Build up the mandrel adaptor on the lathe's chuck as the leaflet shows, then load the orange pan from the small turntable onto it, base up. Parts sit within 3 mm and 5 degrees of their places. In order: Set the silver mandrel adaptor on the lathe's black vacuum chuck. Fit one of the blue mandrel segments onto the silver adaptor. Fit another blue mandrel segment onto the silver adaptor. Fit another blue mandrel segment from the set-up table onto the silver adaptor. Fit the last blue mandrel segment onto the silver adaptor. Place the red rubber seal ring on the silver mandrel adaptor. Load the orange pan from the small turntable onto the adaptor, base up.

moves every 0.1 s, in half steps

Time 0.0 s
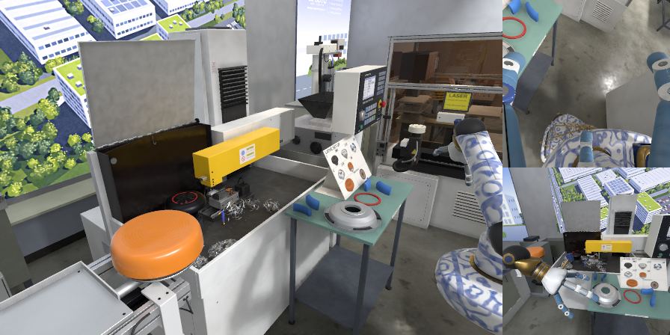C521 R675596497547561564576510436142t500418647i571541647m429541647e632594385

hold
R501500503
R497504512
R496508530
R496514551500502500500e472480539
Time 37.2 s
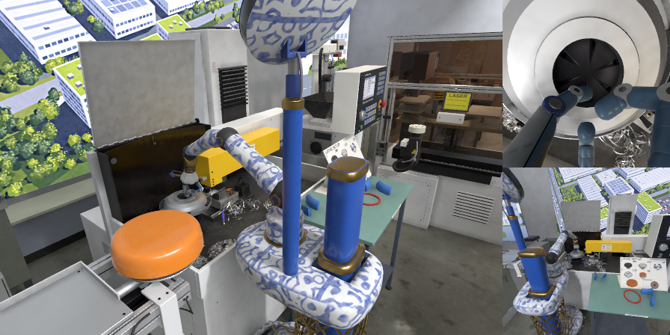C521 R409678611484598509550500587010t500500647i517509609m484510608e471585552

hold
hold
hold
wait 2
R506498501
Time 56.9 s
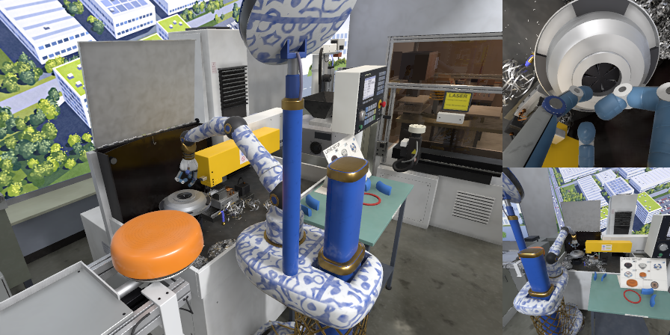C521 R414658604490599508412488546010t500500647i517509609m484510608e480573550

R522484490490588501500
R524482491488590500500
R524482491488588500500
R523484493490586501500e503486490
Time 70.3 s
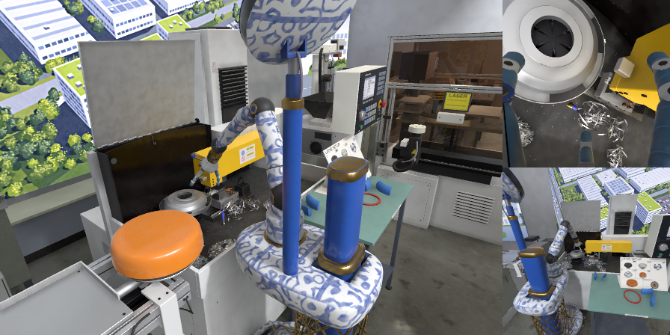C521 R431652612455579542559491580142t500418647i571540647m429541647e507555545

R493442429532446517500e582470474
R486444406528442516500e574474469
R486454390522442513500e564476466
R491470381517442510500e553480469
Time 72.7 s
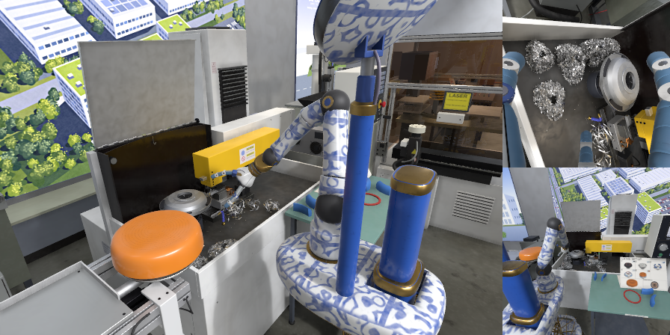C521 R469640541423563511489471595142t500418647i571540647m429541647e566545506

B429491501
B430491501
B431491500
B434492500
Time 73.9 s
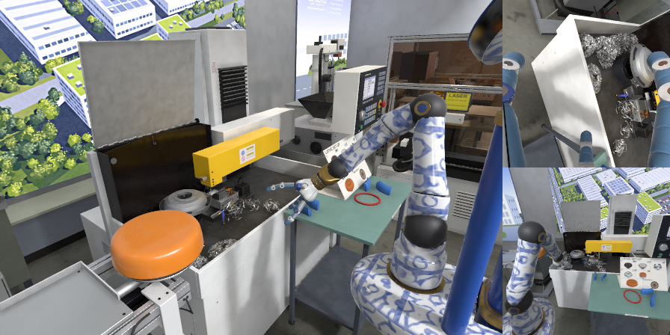C521 R523640507423563510489471595142t500418647i571540647m429541647e622545471

B498497500
B500490500
B499482500
R503498502 B499475500
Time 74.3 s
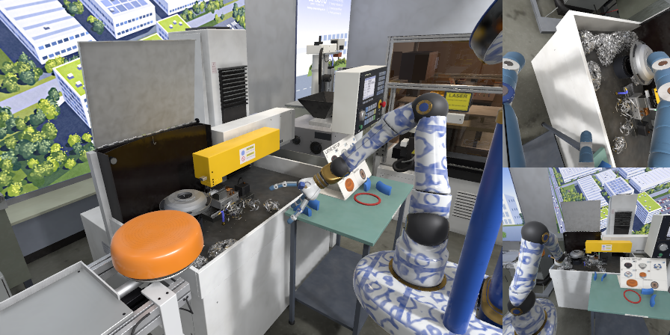C521 R527640511423563510489471595142t500418647i571540647m429541647e625545474

B498468500
B498461500
B497455500
B497452499
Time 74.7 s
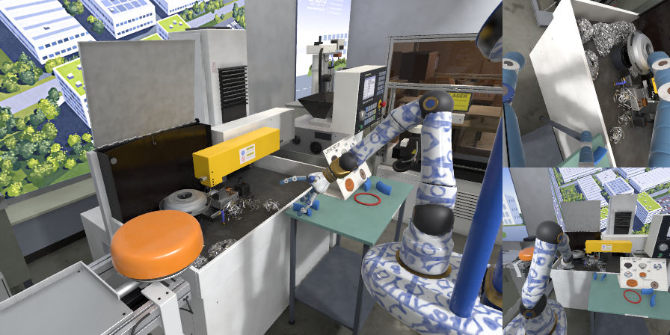C521 R539640524423563510489471595142t500418647i571540647m429541647e636545486

B497449499
B497446500
B496446500
B496446499
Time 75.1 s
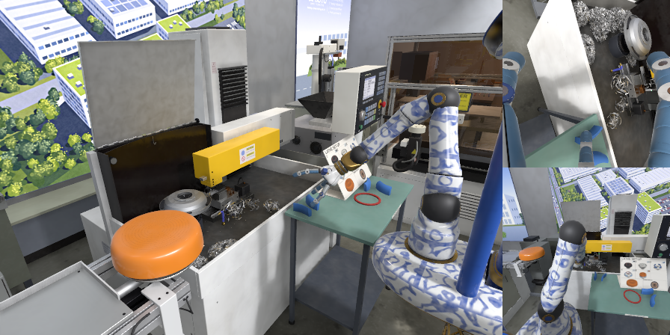C521 R554640541423563510489471595142t500418647i571540647m429541647e651545502

B497448499
B497451500
B497455500
B497461500
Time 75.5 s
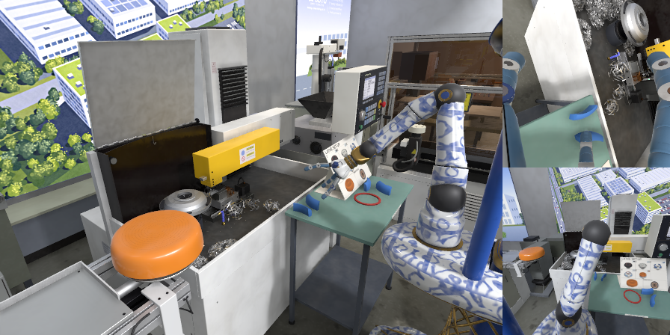C521 R568640556423563511489471595142t500418647i571540647m429541647e666545517

B498466500
B498473500
B499480500
B499488499
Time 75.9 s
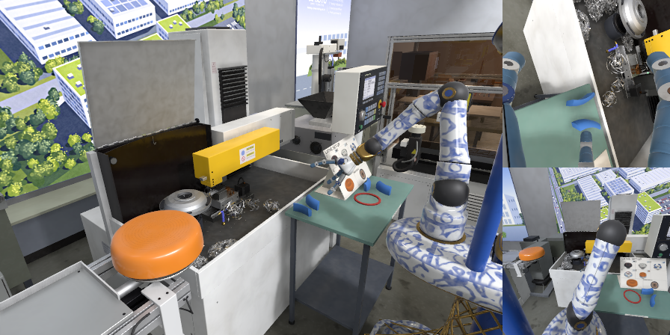C521 R575640564423563510489471595142t500418647i571540647m429541647e674545526

hold
hold
hold
hold
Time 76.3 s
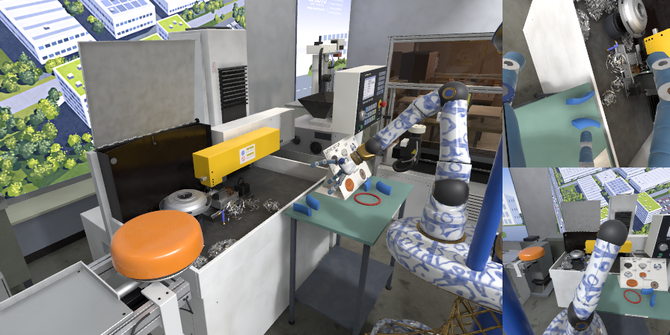C521 R576640564423563511489471595142t500418647i571540647m429541647e675545527

hold
hold
R499498502
R500492519500502504500
R501482554498506511500
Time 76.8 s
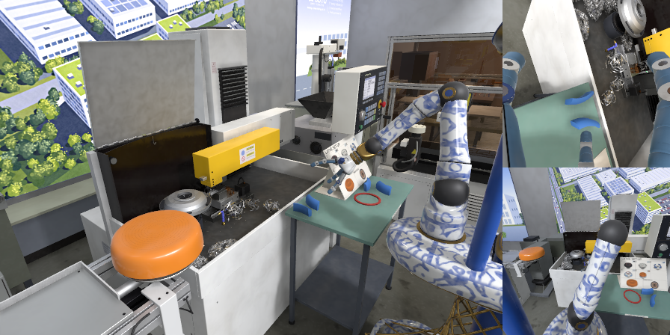C521 R575639565423562511490471595142t500418647i571540647m429541647e675545528

R507470602498512520500e517518538
R524462651499520525500e522528553
R553468689502524529500e530540567
R595484721504528528500e538554578
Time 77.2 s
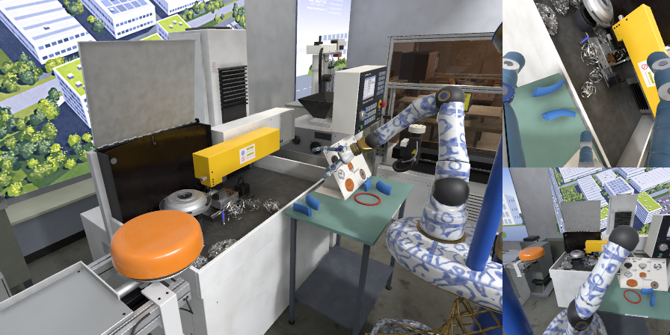C521 R580632595415549520507472596142t500418647i571540647m429541647e680551539

R638512735507530523500e539568583
R676546725511530516500e541580584
R705578700513528505500e538590581
R721602661512522495500e536594572
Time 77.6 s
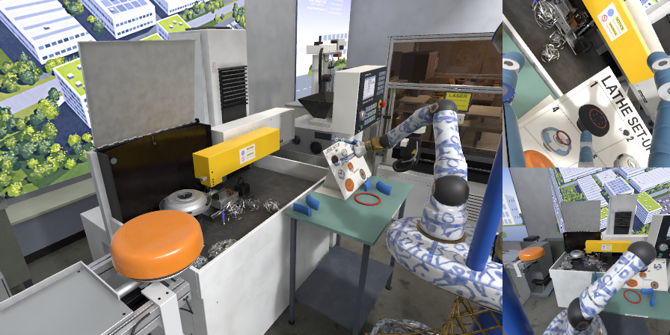C521 R614640642416537539528468591142t500418647i571540647m429541647e688568556

R722616619509516484500e531594562
R699614576506510478500e524588549
R668602541505504475500e520578537
R638586519503498476500e513566529
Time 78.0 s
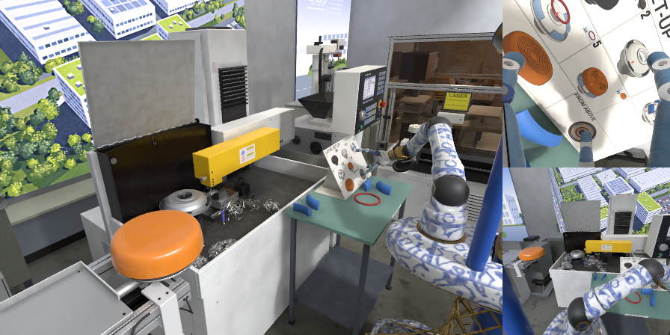C521 R657663661424546546529460587142t500418647i571540647m429541647e693587568

R604568505499496478500e508552521
R564546498497498485500e505532512
R532522498
R509506501500500496500
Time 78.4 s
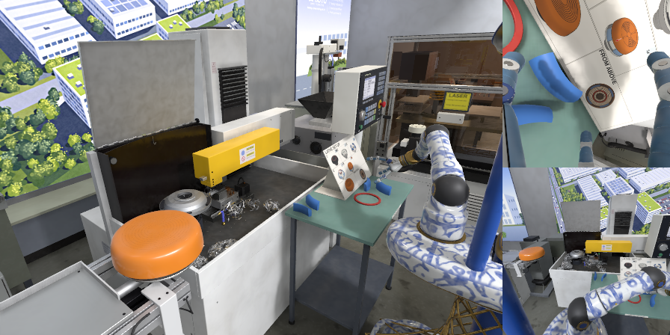C521 R673674662428554543522459588142t500418647i571540647m429541647e695595571

R502500501
hold
hold
R493504500t500502501i498500501m501499501
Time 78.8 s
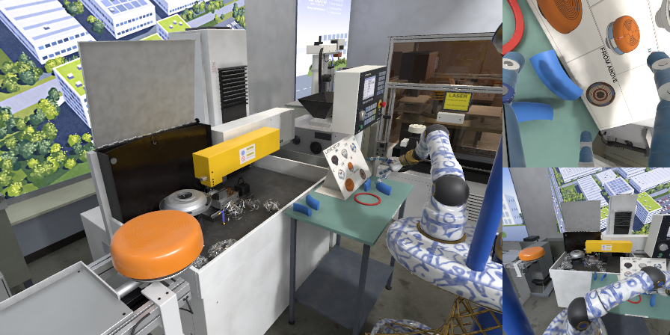C521 R673674662429555544522458588142t500418647i571540647m429541647e695595571

R486510501t500508502i491495503m509495503
R476518502499498502500t500502500i498499500m502499500
R469526505t500505501i493496502m507496502
R466534510t500513503i483490504m517490504
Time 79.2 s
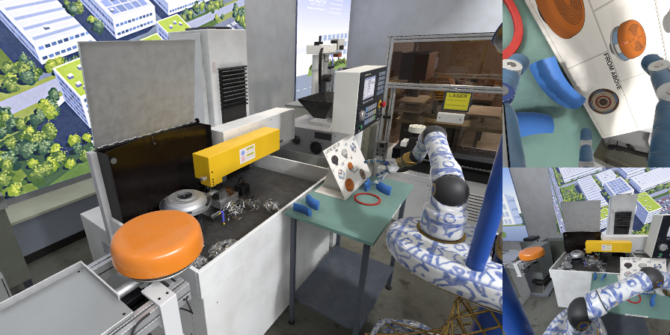C521 R669678662428554543521459589137t500423648i566538648m434538648e693597572

R465540512t500501500i499499500m501499500
R470540512t500494498i508505497m492505497
R474538513t500491497
R480530511
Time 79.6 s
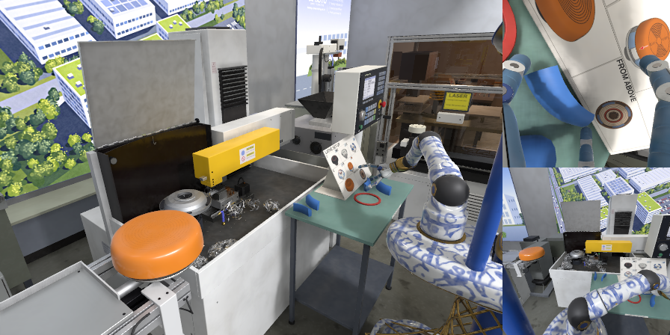C521 R662686665428554542521459589138t500422647i566538648m434538648e690604575

R483520509
R490512506
R496506502
hold
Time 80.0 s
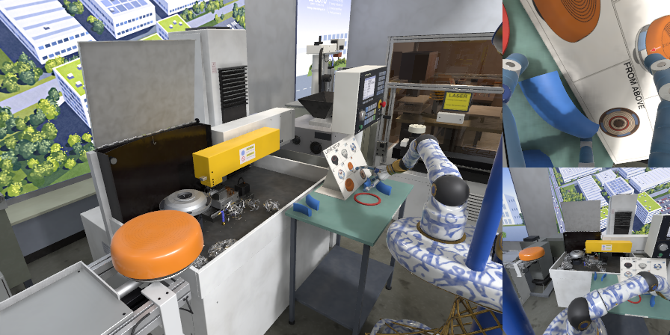C521 R660689666428554543521459589142t500421647i568540647m432540647e689608576

R500502500500498500500
hold
hold
hold
hold
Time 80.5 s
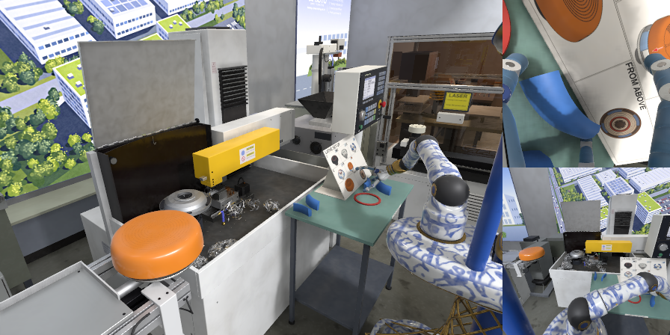C521 R660689666427554542520459589142t500421647i568540647m432540647e689608576

R500498500
R500496500
hold
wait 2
Rt500507500i496498499m504498499
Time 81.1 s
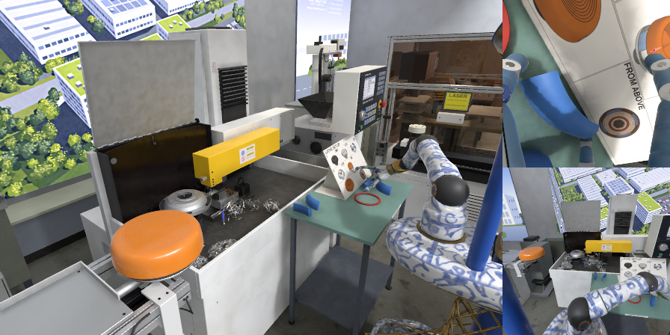C521 R660689667427554542520459589141t500421647i568539647m432539647e689608576

Rt500513500i492495499m508495499
Rt500512500i491494500m509494500
Rt500508500i490494500m510494500
Rt500504500i490494500m510494500
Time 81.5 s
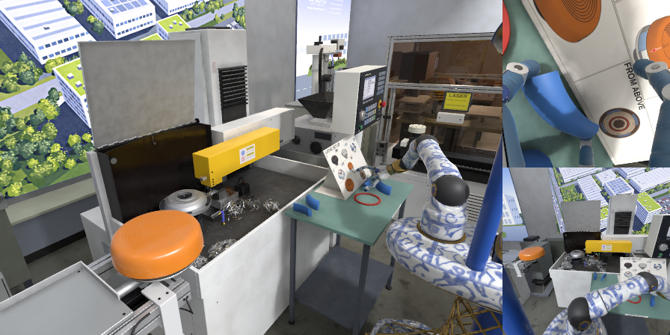C521 R660689666427554542520459589115t500435647i556532647m443533647e689608576

Rt500491500i490495500m499501500
Ri490494500m497501500
Ri490494500
Rt500512501m512493501
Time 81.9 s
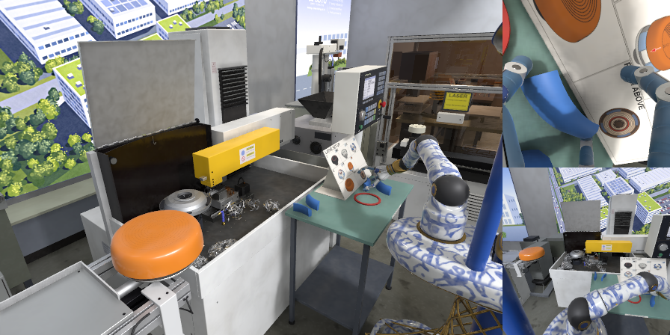C521 R660689667427554542520459589112t500426647i544525647m442534647e689608576

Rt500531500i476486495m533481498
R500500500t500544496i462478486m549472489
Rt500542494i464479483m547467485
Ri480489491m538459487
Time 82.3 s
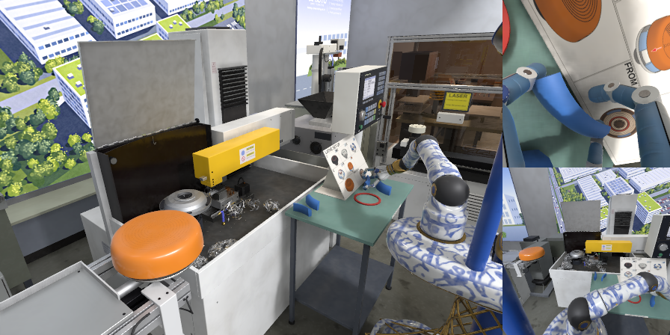C521 R660689667427554542520459589064t500442646i507504633m465542644e689608576

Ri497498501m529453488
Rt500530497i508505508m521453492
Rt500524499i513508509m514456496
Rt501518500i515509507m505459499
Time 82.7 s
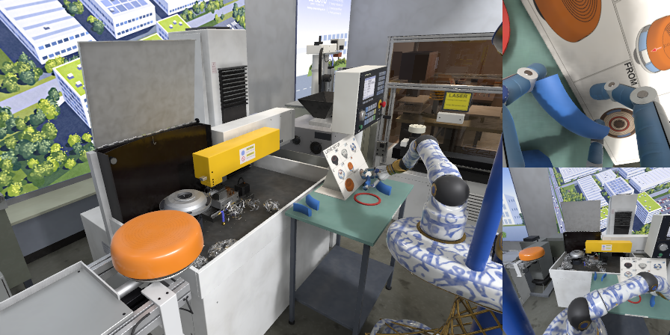C521 R660689667427554542520459589072t500440646i514508641m462540645e689608576

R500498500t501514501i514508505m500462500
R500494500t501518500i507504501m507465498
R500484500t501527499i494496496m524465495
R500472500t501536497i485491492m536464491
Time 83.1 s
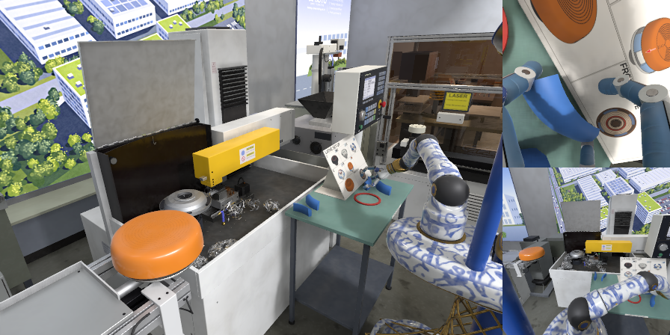C521 R660687667427554542520459589081t500437646i519511641m448533645e689607576

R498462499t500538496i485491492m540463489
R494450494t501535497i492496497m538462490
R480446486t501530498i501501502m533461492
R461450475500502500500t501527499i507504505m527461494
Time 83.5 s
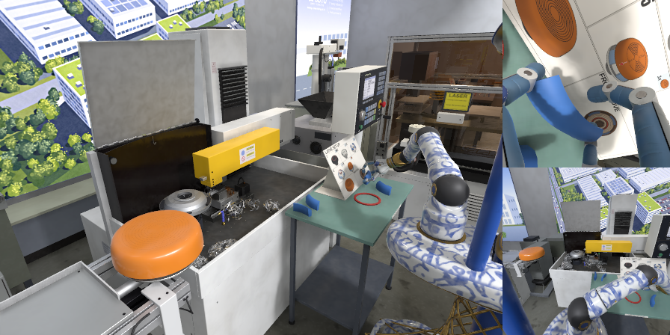C521 R657677665427554542521458589072t500440646i510506638m452536645e687598574

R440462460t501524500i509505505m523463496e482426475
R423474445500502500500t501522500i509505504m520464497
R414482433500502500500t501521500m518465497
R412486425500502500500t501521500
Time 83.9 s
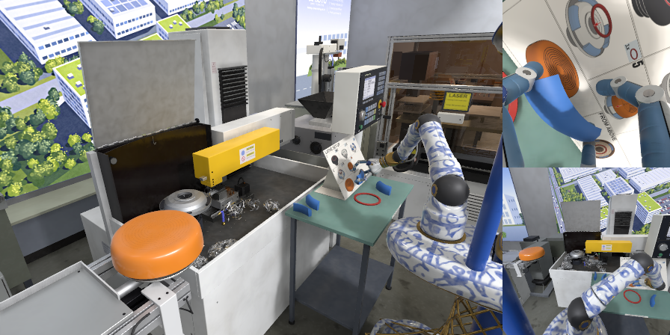C521 R640672652429554545523458588081t500438646i519511643m450534645e682582568

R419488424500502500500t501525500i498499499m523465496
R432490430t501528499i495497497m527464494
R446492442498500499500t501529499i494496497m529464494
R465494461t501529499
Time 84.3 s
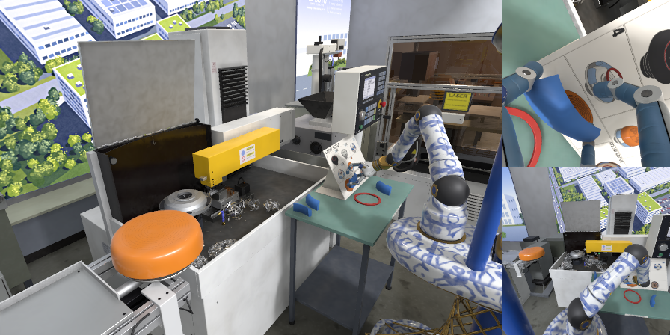C521 R627670639430554546524458587077t500438646i515508640m449534645e678572562

R480496479t501529499i499499500
R492498490499500502500t501528499i501501500m527464494
hold
Rt501527499i502501501m526465495
hold
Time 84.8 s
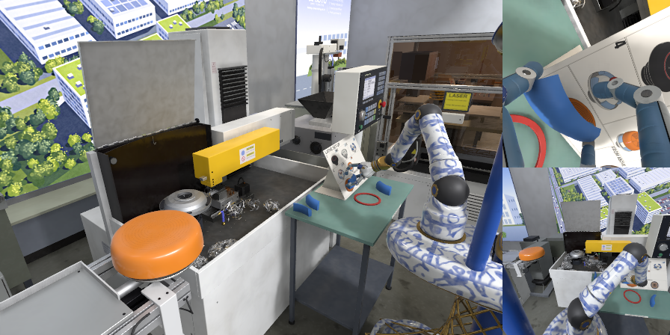C521 R625670637429554546524458588078t500438646i515509640m449534645e677571561

B500502500
B500508500
B501517500
B501526500
